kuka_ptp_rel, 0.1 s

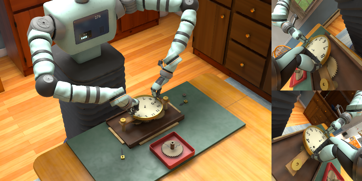R joints 70 39 -82 89 117 -52 -35, 430 -14 120, 0 0 -100, -17 98 0, 0, tips 13 34 104, 14 44 106, 6 37 53. L joints 80 64 -105 110 108 -22 -29, 401 149 119, 0 0 -100, -18 98 0, 0, tips 13 -35 104, 14 -44 105, 5 -38 53. Torso joints 289. Base. Camera 1453 -682 1264, -64 43 -63, 58 81 -3

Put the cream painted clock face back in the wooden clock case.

R: PTP_REL {A1 -0.19, A2 -0.14, A3 0.03, A4 -0.29, A5 -0.01, A6 0.00, A7 -0.26}
L: PTP_REL {A1 -0.45, A2 -0.35, A3 0.12, A4 -0.48, A5 -0.04, A6 0.12, A7 -0.30}
